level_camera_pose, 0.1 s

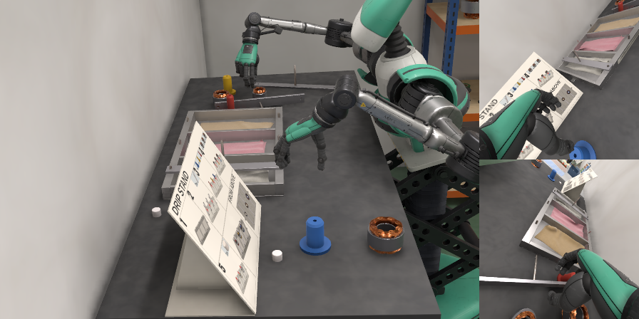R -7 735 2027, 0 100 6, -28 5 -96, 41, tips 15 19 124, 23 76 125, 6 74 125, -9 40 66, -21 39 60. L 104 647 1202, 0 100 0, 91 1 -42, 71, tips 15 -4 125, 21 -90 126, 4 -90 126, -13 -90 122, -27 -92 108. Base. Camera 845, -3 46 89, 100 7 0
R498684757500600506472505404041t500500500i500500500m500500500r500500500l500500500 L526662551500600500591501458071t500500500i500500500m500500500r500500500l500500500 B500500500

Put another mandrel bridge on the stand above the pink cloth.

R499687756499600507487507401034t500503500i500496500m500496500r499500500l499500500 L526662551500600500591501458070
